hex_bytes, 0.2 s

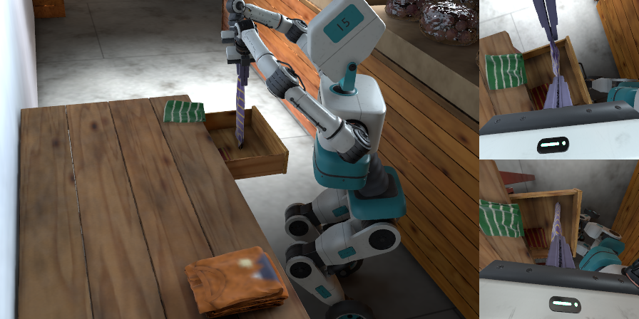R 52 896 2096, 12 96 -27, 99 -10 11, 3. L 66 884 1970, 5 94 35, 99 -9 11, 2. Base. Camera 1864, 3 53 85, 100 -6 0

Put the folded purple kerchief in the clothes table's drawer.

81473083386D8037E0F447EA73E8328577F181FFFF800800800
